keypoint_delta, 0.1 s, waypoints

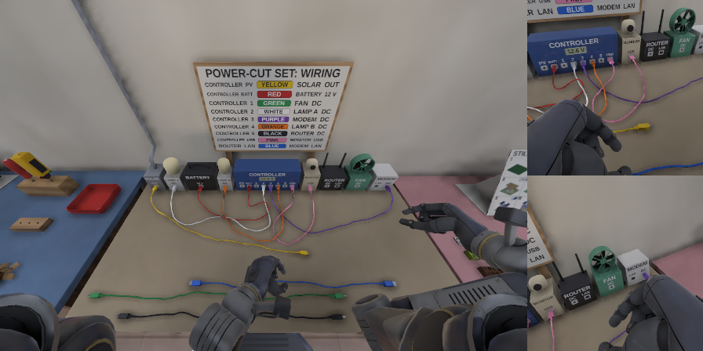R 381 412 246, -56 69 45, 63 0 78, 9, tips 15 30 124, 15 64 125, 6 43 74, -10 40 66, -21 39 59. L 52 540 133, 57 82 3, 5 0 -100, 9, tips 16 -30 124, 16 -64 126, 7 -43 74, -10 -40 66, -22 -39 60. Base. Head 0 46. Camera 671, 0 72 70, 100 0 0

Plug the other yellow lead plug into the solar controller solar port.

R498499500503501503498501496t500500500i500500500m500500500r500500500l500499499 L508509519500499499499499508t500500500i501500500m500499499r500500499l500500499 B500500500 E502499
